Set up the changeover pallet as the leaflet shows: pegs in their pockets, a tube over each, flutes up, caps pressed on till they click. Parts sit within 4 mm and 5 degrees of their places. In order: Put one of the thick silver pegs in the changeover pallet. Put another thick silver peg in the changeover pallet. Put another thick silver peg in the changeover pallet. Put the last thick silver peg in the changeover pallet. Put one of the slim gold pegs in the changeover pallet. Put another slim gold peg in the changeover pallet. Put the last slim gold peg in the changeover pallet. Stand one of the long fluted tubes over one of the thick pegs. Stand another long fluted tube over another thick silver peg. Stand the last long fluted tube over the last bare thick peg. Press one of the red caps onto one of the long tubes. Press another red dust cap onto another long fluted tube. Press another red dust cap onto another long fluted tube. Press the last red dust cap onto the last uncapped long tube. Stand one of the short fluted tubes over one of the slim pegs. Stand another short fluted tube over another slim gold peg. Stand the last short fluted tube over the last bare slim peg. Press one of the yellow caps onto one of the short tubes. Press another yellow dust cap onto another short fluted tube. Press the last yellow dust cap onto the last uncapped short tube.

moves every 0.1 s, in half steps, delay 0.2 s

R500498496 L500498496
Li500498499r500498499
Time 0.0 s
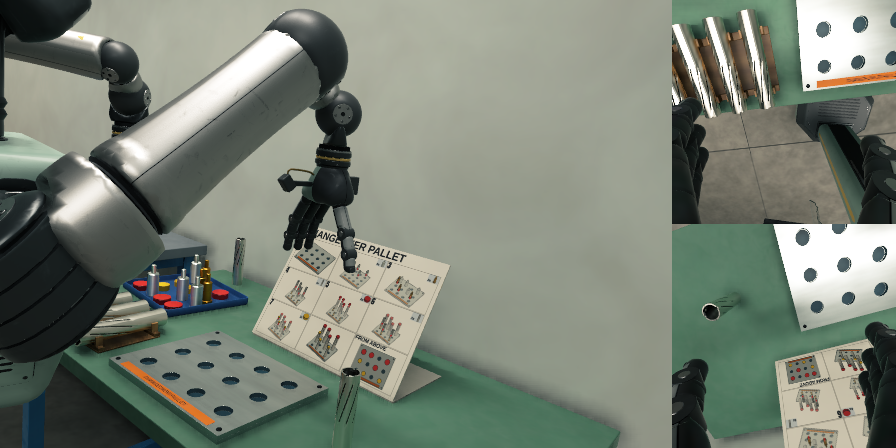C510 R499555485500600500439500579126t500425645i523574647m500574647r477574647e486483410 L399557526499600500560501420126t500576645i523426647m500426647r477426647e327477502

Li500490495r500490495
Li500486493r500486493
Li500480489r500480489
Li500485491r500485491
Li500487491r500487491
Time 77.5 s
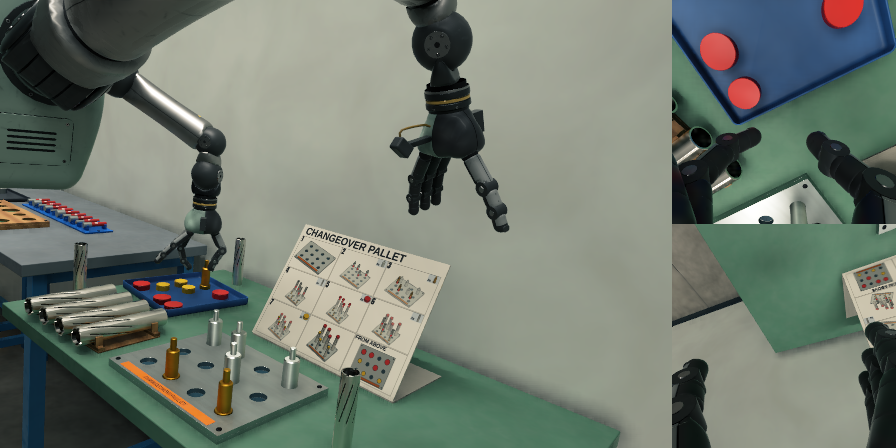C510 R546525449529594519445500584126t500425645i523574647m500574647r477574647e483457374 L423597602500600500598500522038t500528645i523399631m500473647r477398629e360487606

L485488603502492500500
L485488601500492500500
L486490599500492500500
L488498593502494500500
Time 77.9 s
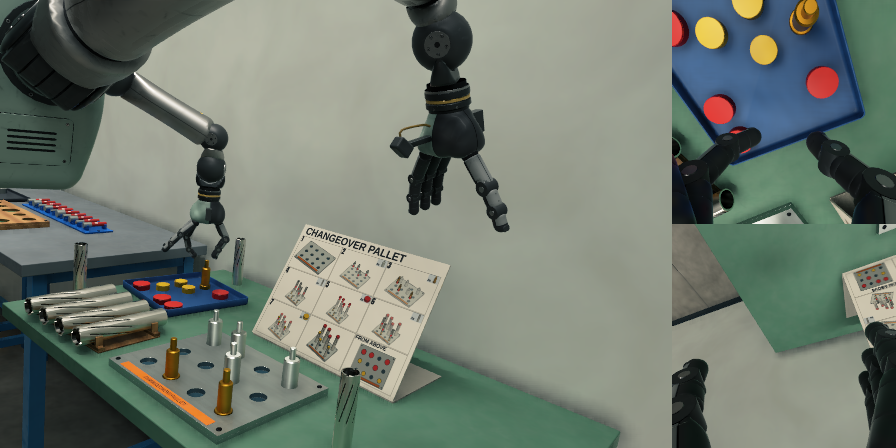C510 R547525449529594519445500584126t500425645i523574647m500574647r477574647e483457374 L420595625500600500596500527038t500528645i523399631m500473647r477398629e360487606

L489506583502494500500
L493520551
L497528520
L498518502
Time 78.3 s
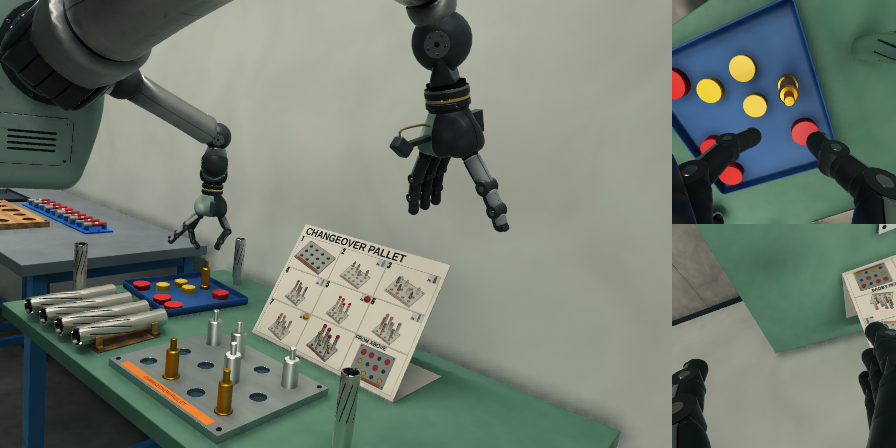C510 R546525449529594519445500584126t500425645i523574647m500574647r477574647e483457374 L418596645500600500595500532038t500528645i523399631m500473647r477398629e366490605

hold
L498498498
hold
L498502498
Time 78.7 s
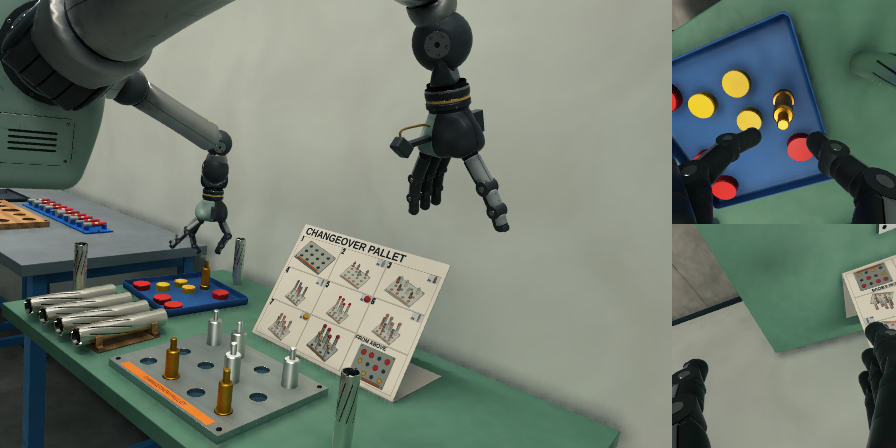C510 R546525449529594519445500584126t500425645i523574647m500574647r477574647e483457373 L418600646500600500595500532038t500528645i523399631m500473647r477398629e367491605

L498518498
L500538498
L498550496
L500552496
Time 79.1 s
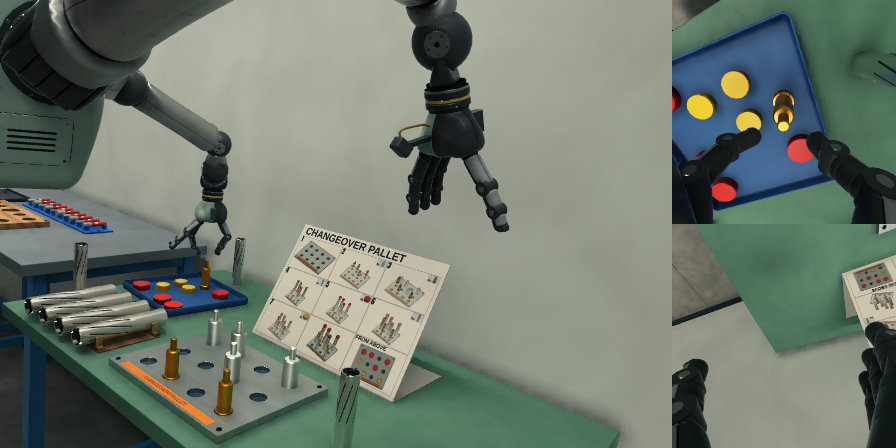C510 R546525449529594519445500584126t500425645i523574647m500574647r477574647e483457374 L418603646500600500595500532038t500528645i523399631m500473647r477398629e369494605

L498544498
L498534498t500499500i500498498m500502500
L498520498t500495500m500506500
L498508498t500492500m500509500
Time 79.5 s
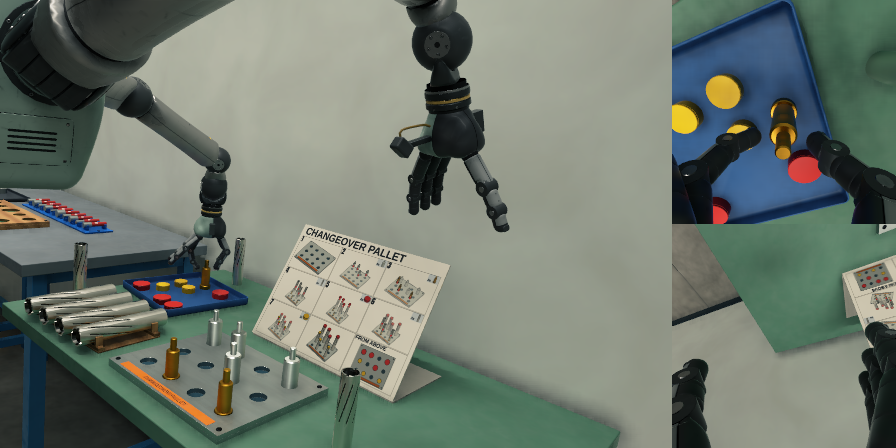C510 R547525449529594519445500584126t500425645i523574647m500574647r477574647e483457374 L418613646500600500595500532038t500528645i523399631m500473647r477398629e372500603

Lt500489500m500511500
Lt500490501m500506500
Lt500496500m500500499
Lt500491496i500499499m500518492r500502502
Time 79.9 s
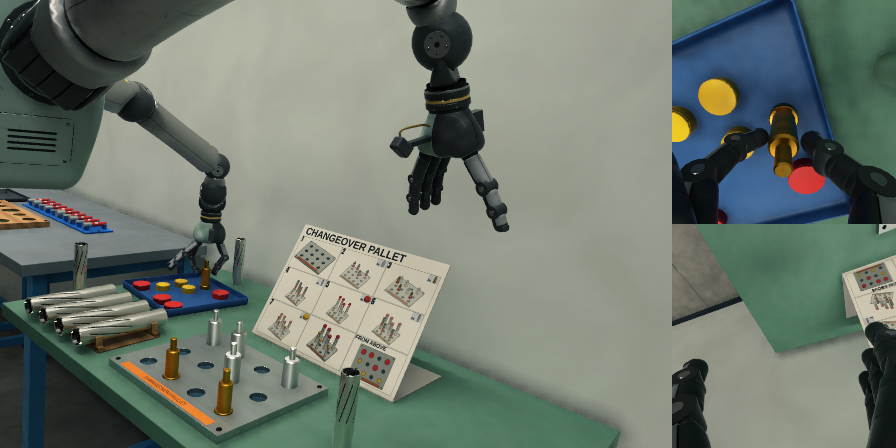C510 R546525449529594519445500584126t500425645i523574647m500574647r477574647e483457374 L418616646500600500595500532022t500521645i523400631m500481647r477398629e373501603

Lt500481490i500502502m500535482r500505505
Lt500473485i500505504m500545472r500506505
L498494498i500507505m500542474r500506505
L499476492t500473486i500507505m500542474r500506505
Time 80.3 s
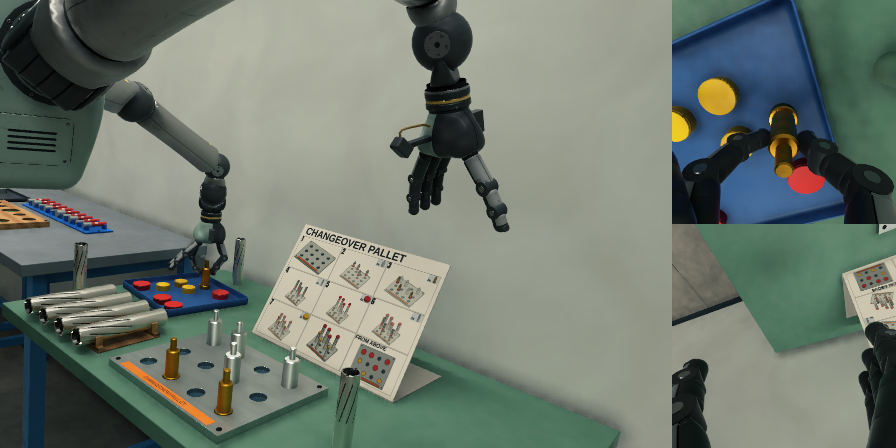C510 R547525449529594519445500584126t500425645i523574647m500574647r477574647e483457374 L418616646500600500595500532018t500519644i523401633m500483646r477400632e373501603

L501458484i500507505r500507505
L501460456i500507504r500507505
L507470423i500507504
L510482403r500505503
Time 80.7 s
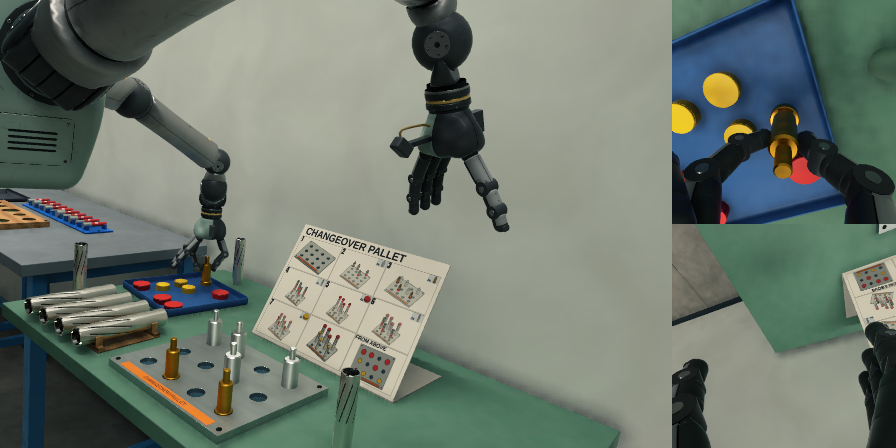C510 R547525449529594519445500584126t500425645i523574647m500574647r477574647e483457374 L419610644500600501595500532018t500518644i523410639m500483646r477408638e368496605

L511488395i500506503
L511494393
L513494391i500505502r500503502
L511494391i500504502r500503502
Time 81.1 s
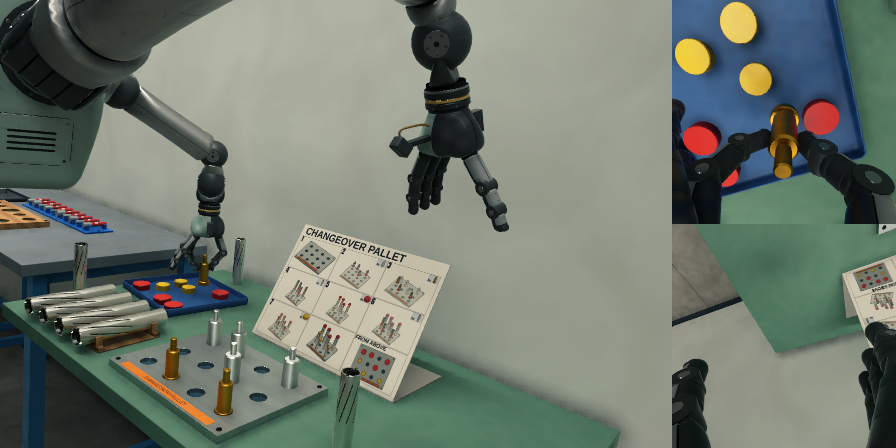C510 R546525449529594519445500584126t500425645i523574647m500574647r477574647e483457374 L421607622500600501595500532018t500518644i523417643m500483646r477414641e361494606

L513494393
L513494391r500501500
L511492395
L511494393e542506493
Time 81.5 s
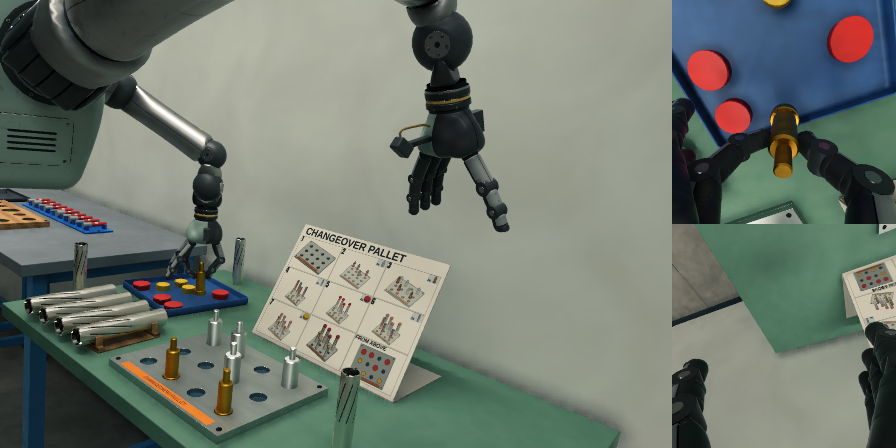C510 R546525449529594519445500584126t500425645i523574647m500574647r477574647e483457374 L424606598500600501595500532018t500518644i523422645m500483646r477417643e363495605

L511494391r500502501e551504491
L513494393e555508488
L513494393r500503502e561514484
L513494391e569514479
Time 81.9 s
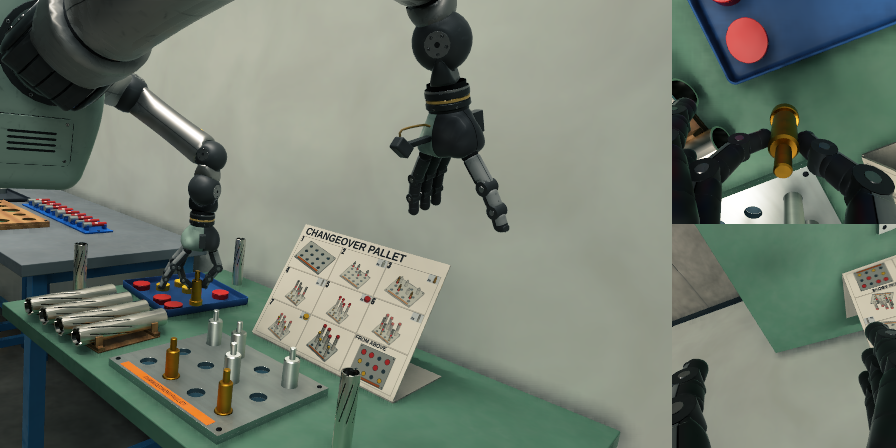C510 R547525449529594519445500584126t500425645i523574647m500574647r477574647e483457374 L427604575500600501595500532018t500518644i523422645m500483646r477418643e373496604

L513492393e573512475
L511494393t500473486r500499499e580512467
L511494395498500498500e578514461
L511496399
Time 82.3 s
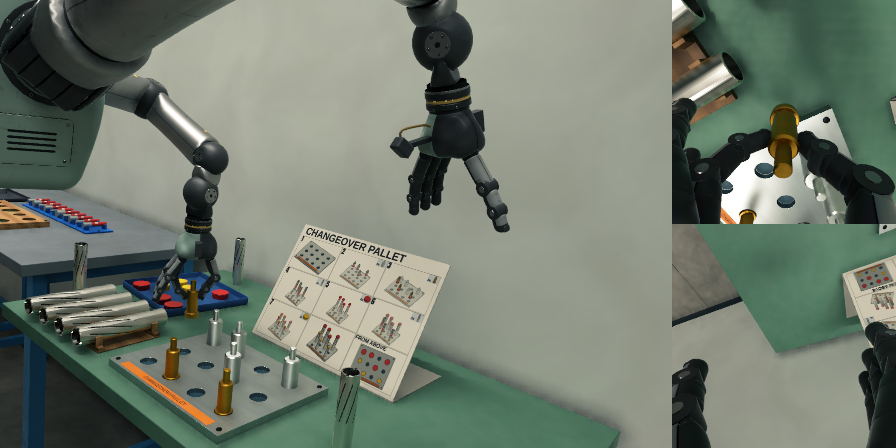C510 R547525449529594519445500584126t500425645i523574647m500574647r477574647e483457374 L430603551499600501595500532018t500518644i523422645m500483646r477420645e389499598

L508502407r500502500
L504516436
L500526474r500503501
L497520492
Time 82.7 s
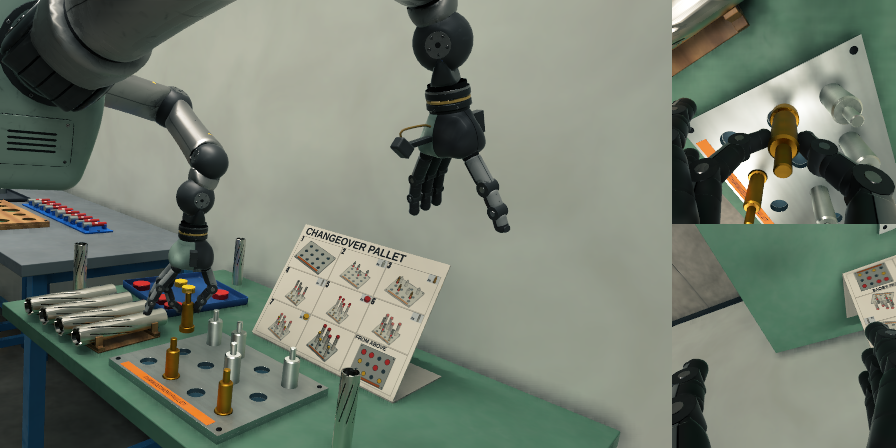C510 R547525448529594519445500584126t500425645i523574647m500574647r477574647e483457374 L432604530500600500595500532018t500518644i523422645m500483646r477420644e403504588

hold
hold
hold
L498510500500500502500
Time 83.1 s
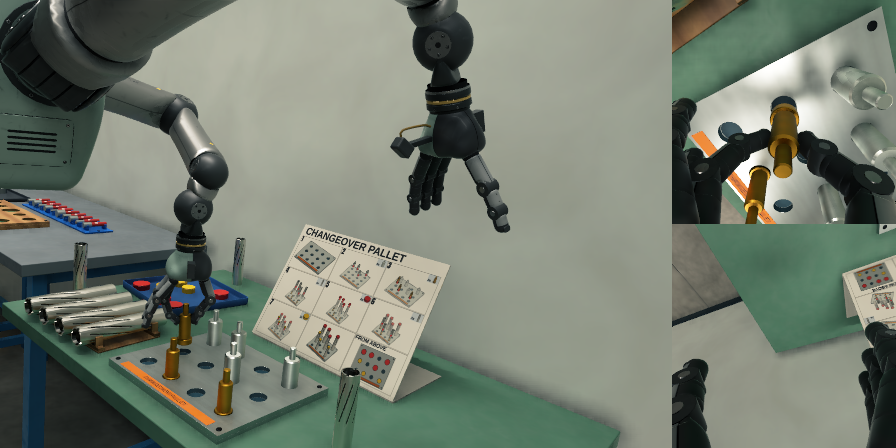C510 R547525449529594519445500584126t500425645i523574647m500574647r477574647e483457374 L432607528500600500595500532018t500518644i523422645m500483646r477422645e404506588

L498522500502500504500
L498524500
L498516500
L496512502500500500500
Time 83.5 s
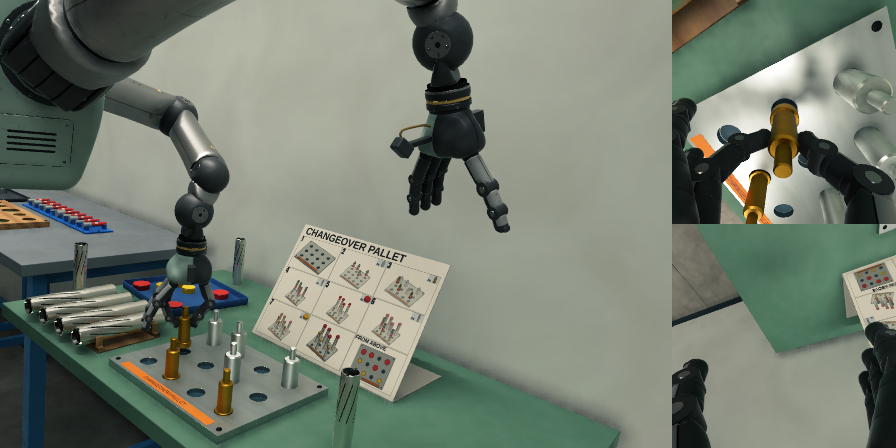C510 R547525448529594519445500584126t500425645i523574647m500574647r477574647e483457374 L433611528498600501595502532018t500518644i523422645m500483646r477422645e405508586

L496512500
L496512500
L498510500
L498506502
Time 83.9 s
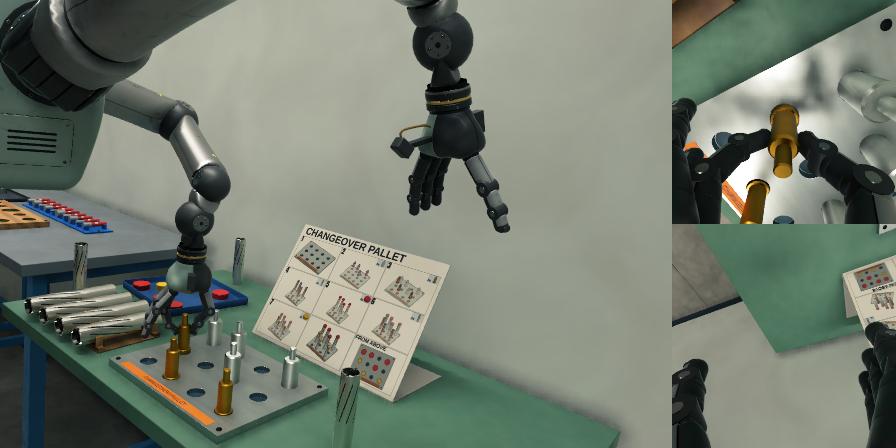C510 R547525449529594519445500584126t500425645i523574647m500574647r477574647e483457374 L432614528497600501595502532018t500518644i523422645m500483646r477422645e405510585

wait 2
Lt500486494m500524490
L498500500t500500501m500501500
Lt500501500m500500501
Lm500500499
Lt500500499m500500499
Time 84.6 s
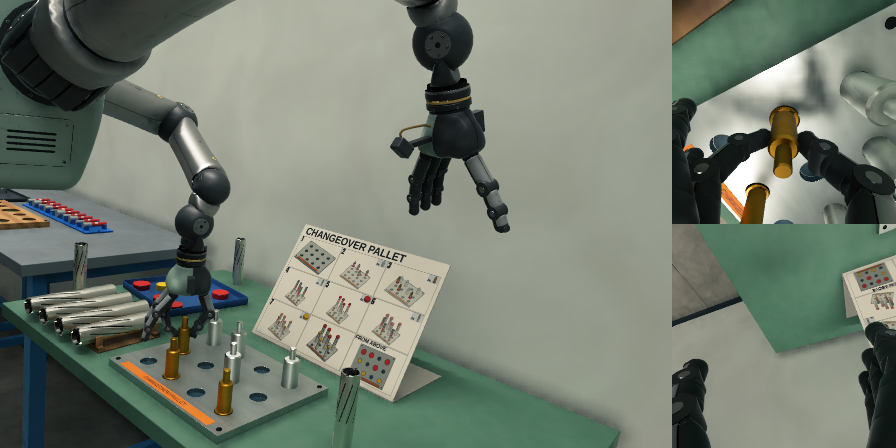C510 R547525448529594519445500584126t500425645i523574647m500574647r477574647e484457374 L433615528497600501595502532021t500520645i523422645m500481647r477422645e405511585

L496496500t500501499m500500499
L496482500t500505500i500498499m500496500r500498499
L498466502t500509500i500487493m500492500r500488494
L498452500i500482489m500493500r500483491
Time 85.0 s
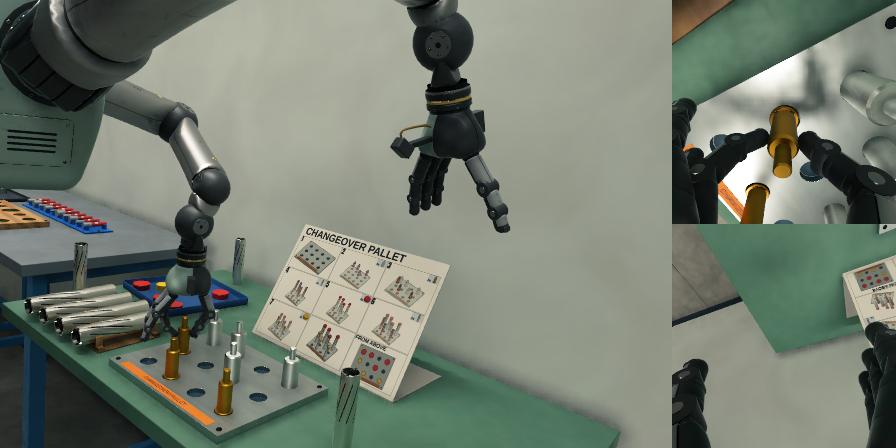C510 R547525448529594519445500584126t500425645i523574647m500574647r477574647e483457374 L432613528497600501595502532025t500522644i523422645m500480646r477422645e405510586

L498442500t500504500i500482488m500496500r500486492e510446505
L498436500i500487491r500488491e516426503
L498438500i500492494r500492493e514430499
L498450500t500500501i500496496r500493494e508440501
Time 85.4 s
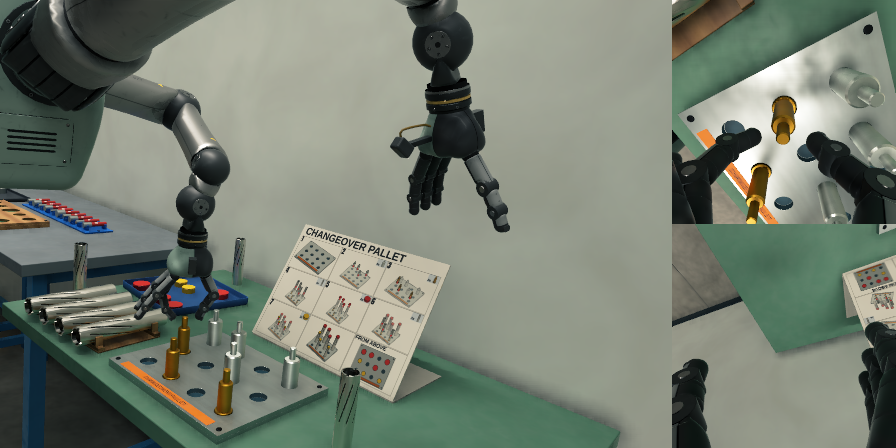C510 R547525449529594519445500584126t500425645i523574647m500574647r477574647e483457374 L433602528498600501595502532038t500528644i523402633m500473646r477405635e407499587

L498466500i500498498e508458495
L496484502r500497498e502478500
hold
hold
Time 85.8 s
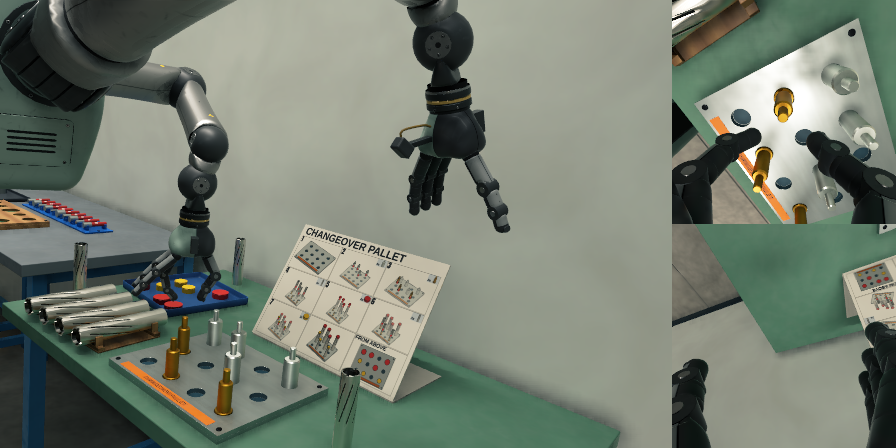C510 R547525448529594519445500584126t500425645i523574647m500574647r477574647e483457374 L433594528498600501595502532038t500528645i523398629m500473646r477398629e408489587

L498500500
Lt500501500
Lt500507502i500504503m500493502r500504503
Lt500522505i500513510m500482504r500512510
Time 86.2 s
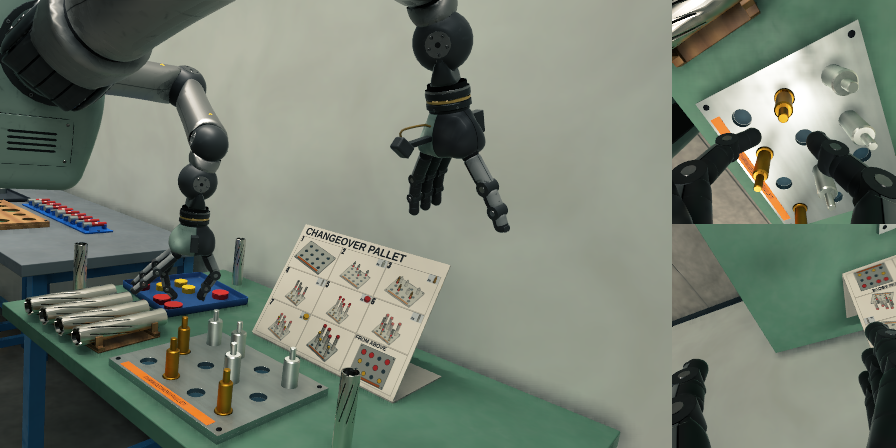C510 R547525449529594519445500584126t500425645i523574647m500574647r477574647e483457374 L433594529497600501595502532038t500528645i523398629m500473646r477397629e408489586

Lt500537502i500522514m500465502r500522514
Lt500537499i500524514m500464499r500524514
Lt500531495r500518509
Lm500484497
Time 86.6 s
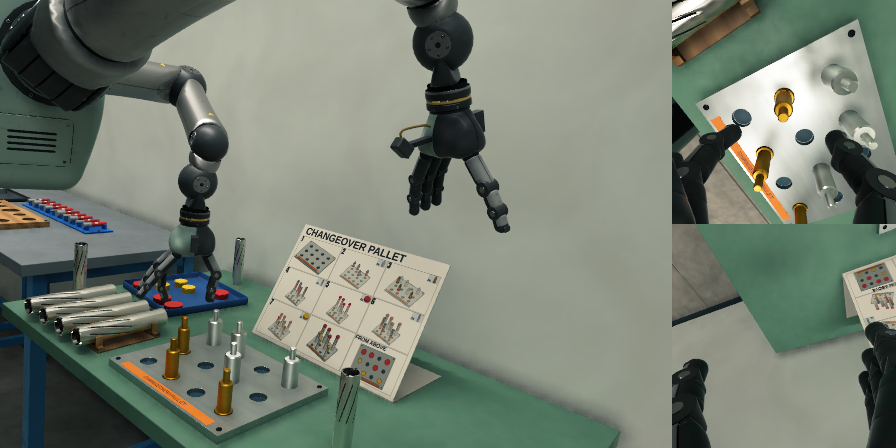C510 R547525448529594519445500584126t500425645i523574647m500574647r477574647e483457374 L433594528497600501595502532099t500558649i523417642m500442650r477417643e408489586

Lm500492498
hold
Lt500501499 B499500501
B492499510
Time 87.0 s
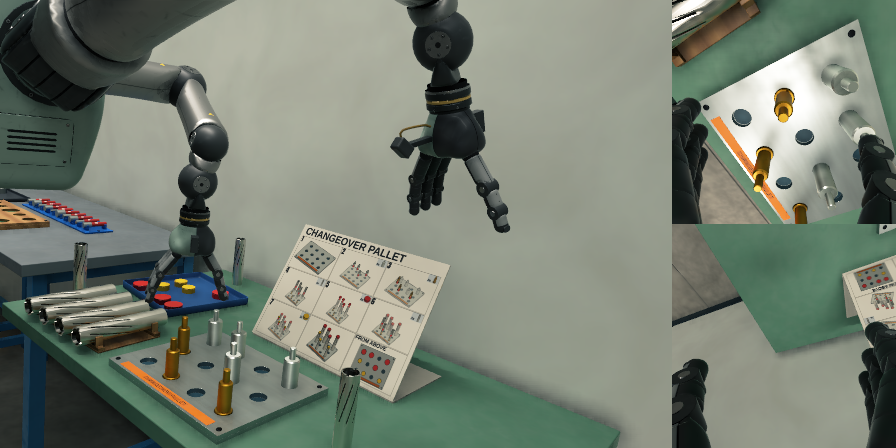C510 R547525448529594519445500584126t500425645i523574647m500574647r477574647e483457374 L433594528497600501595502532126t500575645i523425646m500427647r477425647e408489586

B479497527
B465494544
B455492555
B451491560
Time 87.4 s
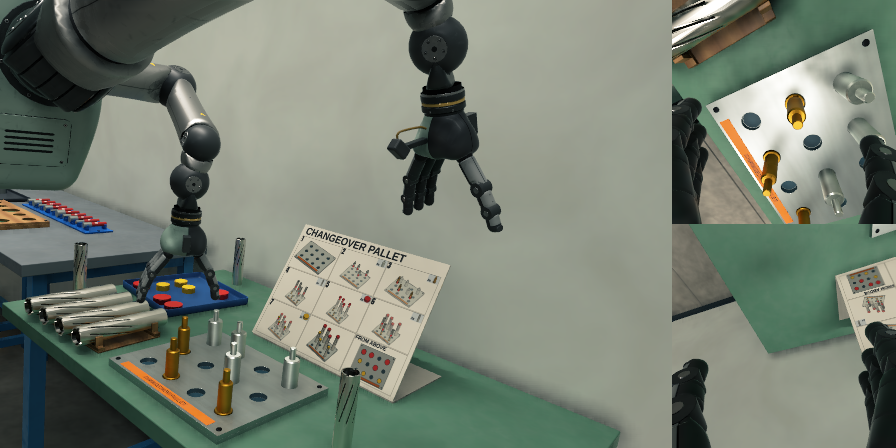C510 R542526457527594521439499579126t500425645i523574647m500574647r477574647e483458376 L422594528497600500592503539126t500575645i523425646m500426647r477426647e392489583

B453491557
B462493547
B476496532
B490498514
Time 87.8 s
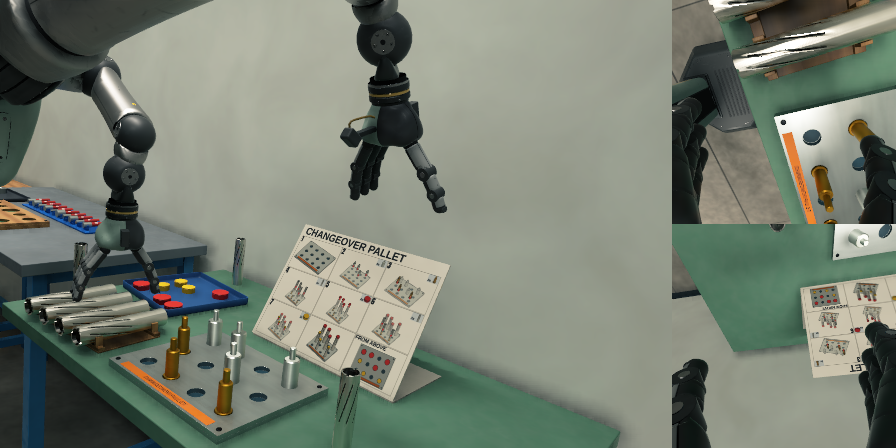C510 R523524469524594526427500568126t500425645i523574647m500574647r477574647e482457382 L394593519498600501584501554126t500575645i523425646m500426647r477426647e357489571

hold
hold
hold
hold
